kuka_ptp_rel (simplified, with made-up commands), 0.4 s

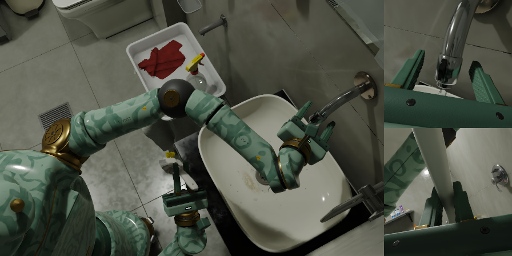R joints 53 -20 -57 62 -47 64 -103, 385 287 283, -32 75 58, 79 55 -27, 16. L joints -52 147 53 66 84 -115 122, 685 493 350, 27 92 -29, 88 -35 -31, 65. Torso joints 227. Camera 581 25 1206, -20 37 -91, 94 32 -8

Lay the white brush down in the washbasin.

R: PTP_REL {A1 -0.02, A2 -0.02, A3 -0.03, A4 0.04, A5 -0.01, A6 -0.05, A7 0.02}
R: GRIP(0.0)
L: PTP_REL {A1 3.48, A2 -4.68, A3 0.62, A4 9.07, A5 -2.25, A6 2.82, A7 2.04}
